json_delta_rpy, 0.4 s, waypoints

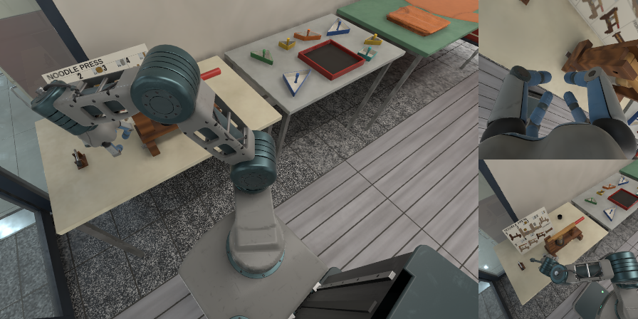R 597 127 235, 35 -16 -92, -27 -96 6, 40, tips 0 -30 157, 28 0 157, 0 29 157, -29 0 157. Base. Camera -7 117 791, 41 -36 -83, -66 -75 0

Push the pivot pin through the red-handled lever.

{"arm": {"position": {"x": 58.3, "y": 80.2, "z": -72.6}, "rotation": {"roll": -14.5, "pitch": -11.1, "yaw": 23.6}, "grip": 0.27, "thumb": {"thumb_x": 0.0, "thumb_y": -0.8, "thumb_z": 0.3}, "index": {"index_x": 2.4, "index_y": 0.0, "index_z": 0.9}, "middle": {"middle_x": 0.0, "middle_y": 2.0, "middle_z": 0.9}, "ring": {"ring_x": -2.3, "ring_y": 0.0, "ring_z": 0.9}}}
